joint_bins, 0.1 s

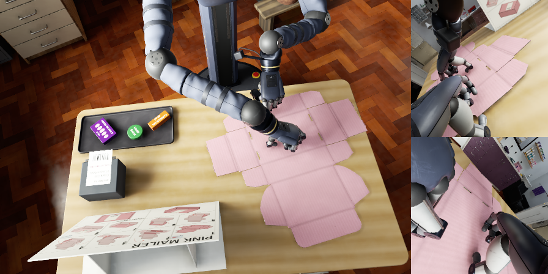R joints 68 18 -80 64 86 -47 -41, 641 -3 0, 18 -3 -98, 24 97 2, 30, tips 16 16 107, 16 78 108, 6 44 74, -10 40 66, -21 39 59. L joints 29 13 -52 112 7 -85 48, 484 -19 10, 5 -12 -99, -98 19 -8, 29, tips 16 -17 107, 16 -77 108, 6 -44 74, -10 -40 66, -21 -39 60. Torso joints 706. Camera 1003 -280 943, -45 4 -89, 28 95 -10

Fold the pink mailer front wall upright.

128 128 128 128 128 128 127 77 128 128 128 128 128 128 128 128 128 128 128 128 128 128 128 128 127 128 126 127 129 128 77 128 128 128 128 128 128 128 128 128 128 128 128 128 128 128 128
